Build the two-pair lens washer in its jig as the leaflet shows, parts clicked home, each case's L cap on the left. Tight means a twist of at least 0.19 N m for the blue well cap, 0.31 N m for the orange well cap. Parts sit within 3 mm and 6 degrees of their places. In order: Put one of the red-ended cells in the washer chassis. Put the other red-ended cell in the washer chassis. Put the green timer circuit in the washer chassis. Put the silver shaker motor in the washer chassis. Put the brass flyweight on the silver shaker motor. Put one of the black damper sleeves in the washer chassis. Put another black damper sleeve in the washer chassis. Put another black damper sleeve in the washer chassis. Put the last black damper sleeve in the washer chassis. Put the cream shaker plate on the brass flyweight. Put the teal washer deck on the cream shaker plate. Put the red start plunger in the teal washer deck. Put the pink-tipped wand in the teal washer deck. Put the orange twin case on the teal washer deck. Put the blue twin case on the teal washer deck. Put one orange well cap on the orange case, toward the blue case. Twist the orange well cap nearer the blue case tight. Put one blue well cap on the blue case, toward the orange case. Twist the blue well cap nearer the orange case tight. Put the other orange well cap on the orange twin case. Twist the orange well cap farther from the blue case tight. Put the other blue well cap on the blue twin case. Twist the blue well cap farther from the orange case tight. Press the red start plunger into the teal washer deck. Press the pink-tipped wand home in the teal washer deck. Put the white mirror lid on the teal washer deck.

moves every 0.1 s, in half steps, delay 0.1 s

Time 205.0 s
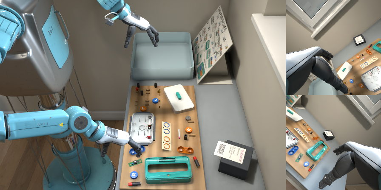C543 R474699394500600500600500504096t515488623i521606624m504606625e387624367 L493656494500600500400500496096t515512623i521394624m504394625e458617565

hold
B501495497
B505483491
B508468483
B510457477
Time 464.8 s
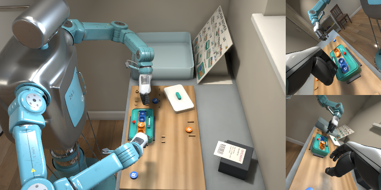C543 R488732421501597525547478586034t515522625i524571625m506571625e421683346 L493733495500600492490508599000t521456580i517452625m506457574e456691584

L501496610480468506500
L502496597483472507500
L501498581487476506500
L501500559491482504500
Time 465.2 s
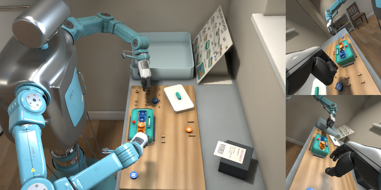C543 R488732421501597525547478586034t515522625i524571625m506571625e421683346 L493732516499598479468520593000t521456580i517452625m506457574e439686600

L502500542492486503500
L503500522
L500500507
hold
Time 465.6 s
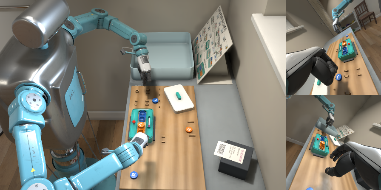C543 R488732421501597525547478586034t515522625i524571625m506571625e421683346 L493732522499597475462522590000t521456580i517452625m506457574e434684603

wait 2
R500504529496502501500t500501500i500499501m500499500
R501508562491502501500
R503510592486504500500i500499500
R503512609481506501500
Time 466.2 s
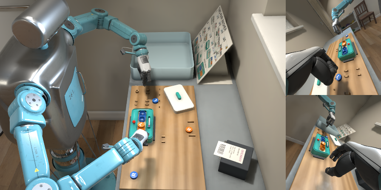C543 R488733430500598520548482586032t515523625i524570626m506570625e429687351 L493732521499597476462522590000t521456580i517452625m506457574e434684603

R502512619481506501500
R502512619481506501500
R503510609484506501500
R502512593486504500500
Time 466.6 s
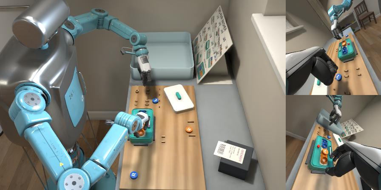C543 R489736454500600506551495586032t515523625i524570625m506570625e447697368 L493732522499597476462522590000t521456580i517452625m506457574e434684603

R501522562490502499500
R499532532494502499500e514514532
R499534510
R499526503
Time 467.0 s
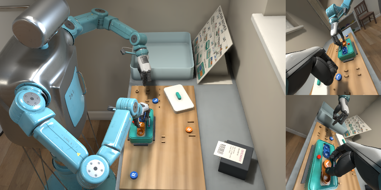C543 R489741466500600499553501585032t515523625i524570625m506570625e452700377 L493732522499597476462522590000t521456580i517452625m506457574e434684603

R500514500
R500506500
hold
hold
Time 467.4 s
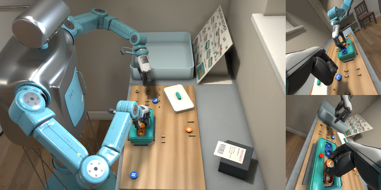C543 R489744466500600500553500585032t515523625i524570625m506570625e452701377 L493732521499597475462522590000t521456580i517452625m506457574e434684603

hold
Rt500506500i500495500m500495500
hold
Rt500503500i500495500m500495500
Rt500506498i499498499m500498499
